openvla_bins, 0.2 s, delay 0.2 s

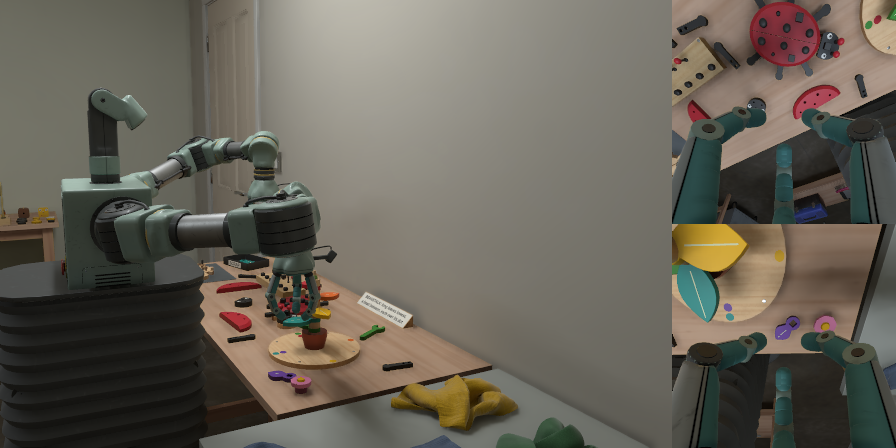R -91 191 1290, -1 99 16, -6 16 -98, 41, tips 0 -29 147, 25 14 147, -25 14 146. L -204 21 1694, -1 99 17, 44 15 -88, 43, tips 0 29 146, 25 -15 146, -25 -14 146. Base. Camera 549, 1 -99 -17

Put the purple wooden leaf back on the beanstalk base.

128 148 129 128 109 125 75 128 128 128 128 128 128 128 128 128 128 128 128 128 128 128 76 128 128 128 128 128 128 128 128 128 128 128 128
